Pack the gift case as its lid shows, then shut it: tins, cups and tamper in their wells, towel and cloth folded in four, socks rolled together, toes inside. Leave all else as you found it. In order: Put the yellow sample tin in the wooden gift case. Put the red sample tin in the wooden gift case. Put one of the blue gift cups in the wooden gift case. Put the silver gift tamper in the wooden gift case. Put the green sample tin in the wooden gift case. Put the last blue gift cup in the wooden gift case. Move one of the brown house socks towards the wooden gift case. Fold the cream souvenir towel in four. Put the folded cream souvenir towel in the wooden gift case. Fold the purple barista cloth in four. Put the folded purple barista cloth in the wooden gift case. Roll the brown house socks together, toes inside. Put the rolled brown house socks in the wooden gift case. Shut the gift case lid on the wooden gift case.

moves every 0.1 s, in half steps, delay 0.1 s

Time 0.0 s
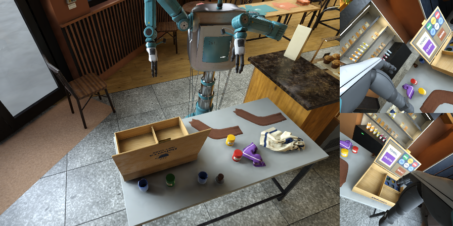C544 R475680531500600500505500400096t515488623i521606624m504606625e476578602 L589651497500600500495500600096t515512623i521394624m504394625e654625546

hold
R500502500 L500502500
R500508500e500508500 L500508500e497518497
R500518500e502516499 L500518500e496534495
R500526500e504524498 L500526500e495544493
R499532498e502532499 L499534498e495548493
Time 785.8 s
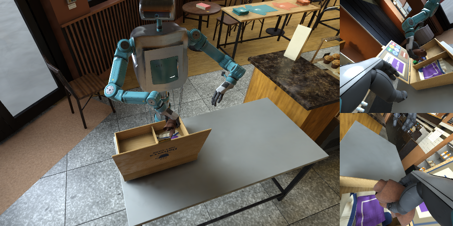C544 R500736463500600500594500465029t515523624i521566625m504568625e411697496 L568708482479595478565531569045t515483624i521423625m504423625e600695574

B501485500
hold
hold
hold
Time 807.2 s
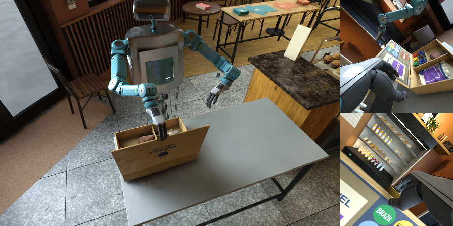C544 R491684399511594468530466411015t515532625i521562625m504562625e427674482 L562708480479595478565531569045t515483624i521423625m504423625e593695571

Ri499499501 B470500500
Rm500500501 B456500500
B447500500
Rm500499500 B445500500
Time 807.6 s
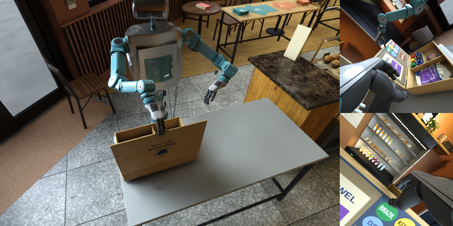C544 R487684410511594468530466411016t515532625i520563626m504563625e424674493 L559708491478595478565531569045t515483624i521423625m504423625e590695582

Ri501499499 B450500500
B459500500
R500502496i501500500 B471500500
Ri500501500 B487500500
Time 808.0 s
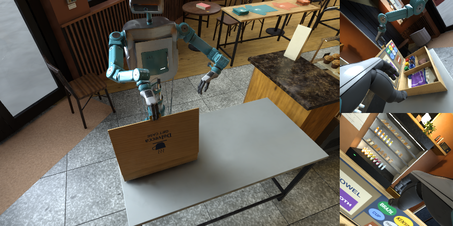C544 R480684433511594468530466411015t515532625i521561625m504562625e417674514 L551708513479595478565531569045t515483624i521423625m504423625e583695604

Rt500500499
hold
hold
hold
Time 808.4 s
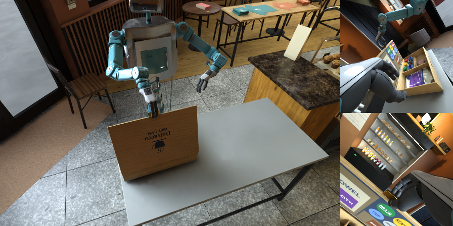C544 R479684435511594468530466411017t515530625i521562625m504562625e415674518 L550708516479595478565531569045t515483624i521423625m504423625e582695607

hold
Rt500502500
hold
hold
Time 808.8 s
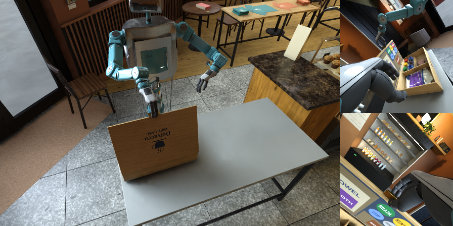C544 R479684435511594468530466411017t515530624i521562625m504562625e416674517 L550708515479595478565531569045t515483624i521423625m504423625e582695607

hold
hold
R499506507498500501500
R495510515496500500500
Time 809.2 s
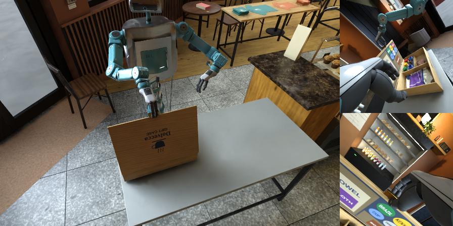C544 R479684435511594468530466411016t515531624i521562625m504562625e416674518 L550708515479595478565531569045t515483624i521423625m504423625e582695607

R491512521495502498500
R490512523495500498500
R490512528495500498500
R491512530495500498500
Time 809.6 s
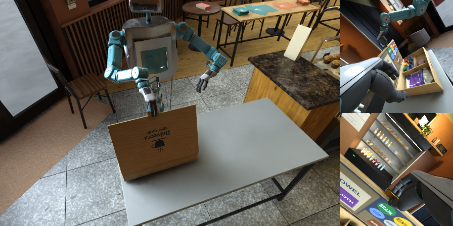C544 R478686439512593464530462412015t515532624i521562625m504562625e411680519 L550708515479595478565531569045t515483624i521423625m504423625e582695607

R490514532495500498500
R490516532495500498500
R488520535493500499500
R487522538493500499500t501500500
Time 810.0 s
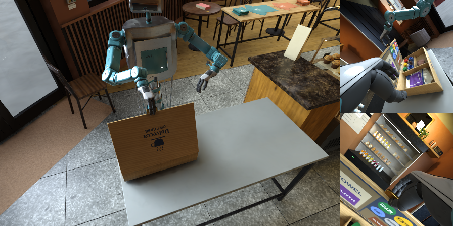C544 R475689446514591460529458414015t515532624i521562625m504562625e405686521 L550708515479595478565531569045t515483624i521423625m504423625e582695607

R486524540492500497500
R486526540492500497500
R486528540490500497500t500501500
R486530540490500497500t500501500
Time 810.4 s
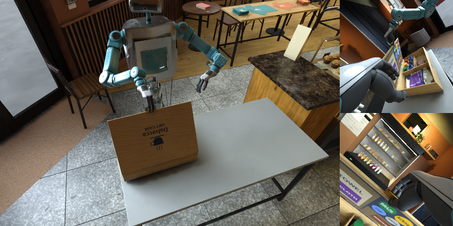C544 R473694454515588455528452417016t515531624i521562625m504562625e398694525 L550708515479595478565531569045t515483624i521423625m504423625e582695607

R486534540490500497500e465528525
R486536540490500497500
R486538540490500497500t500502500
R486540540490500496500
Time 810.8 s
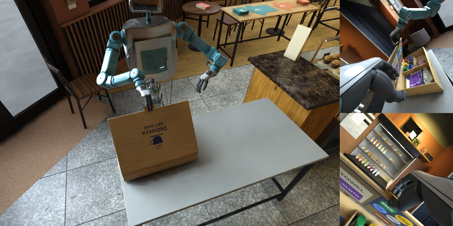C544 R470700463517584448527445421017t515530625i521562625m504562625e390701531 L550708515479595478565531569045t515483624i521423625m504423625e582695607

R486542538490500496500t500503499
R487542538490500496500
R487544538490500497500
R487546538490500497500t500503499
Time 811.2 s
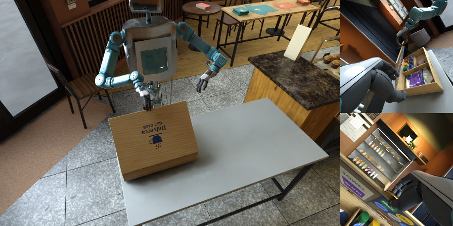C544 R467709472520579442525439425017t515530625i521562625m504562625e384708540 L550708515479595478565531569045t515483624i521423625m504423625e582695607

R488546533490500496500t500504499
R490546532490500496500e478520541
R489546531488500498500e481518538
R490546528490500497500e484520541
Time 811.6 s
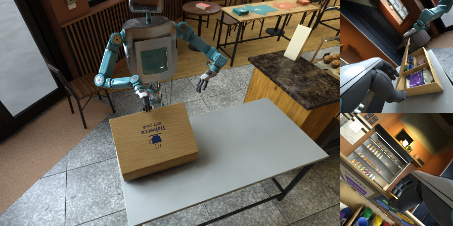C544 R464719479522574436523432430016t515531624i521562625m504562625e379713549 L550708515479595478565531569045t515483624i521423625m504423625e582695607

R491548525490500496500e489520541
R493546525490500496500e490516539
R492546523490500497500t500504500
R493544520490500497500
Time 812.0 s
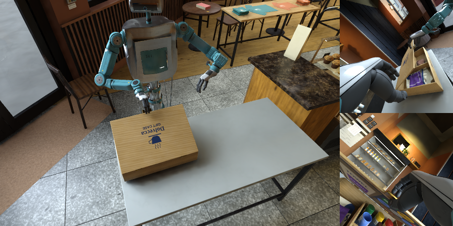C544 R462729485524568430522427436016t515531624i521562625m504562625e376717558 L550708515479595478565531569045t515483624i521423625m504423625e582695607

R495544519492500497500
R494542518492500497500t500504499
R495540515493500499500
R496536512493500499500
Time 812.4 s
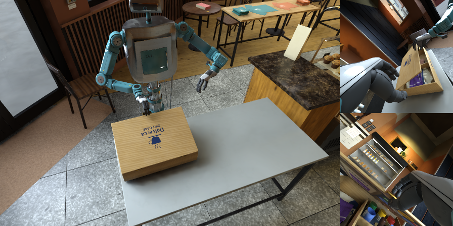C544 R461738489525563426520422441016t515531625i521562625m504562625e375720565 L550708515479595478565531569045t515483624i521423625m504423625e582695607

R496534510493500499500
R497532510495500498500
R497530508495500498500
R498526505495500498500
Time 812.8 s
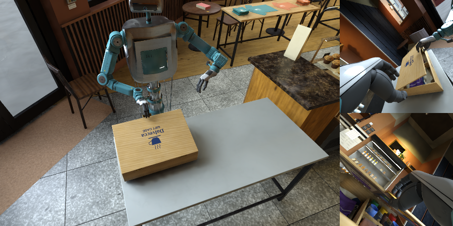C544 R460745491526559423519419444015t515532625i521562625m504562625e376722569 L550708515479595478565531569045t515483624i521423625m504423625e582695607

R498522505495500498500
R498518505t501502499
R499512503
hold
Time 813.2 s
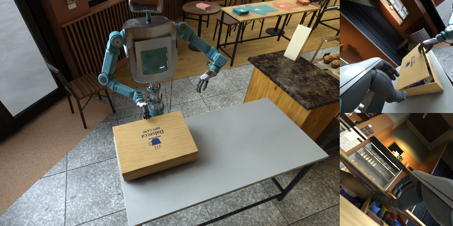C544 R460750492527555421518417448015t515532624i521562625m504562625e378723570 L550708515479595478565531569045t515483624i521423625m504423625e582695607

hold
hold
R499508503497500499500
R497520508495502498500
